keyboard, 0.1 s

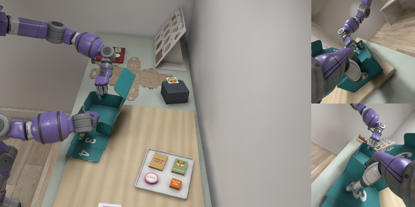R -187 987 1142, 2 96 27, 13 -27 96, 29, tips 38 -3 124, 21 42 63, 5 40 64, -10 38 59. L -162 972 1366, 12 96 -27, 20 24 95, 0, tips 17 -35 123, 17 -54 123, 6 -47 61, -10 -44 55. Base. Camera 1038, 6 58 81, 99 -10 0

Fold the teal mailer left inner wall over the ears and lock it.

L> d1 f3 thumb 0 2 1 index -1 -2 1
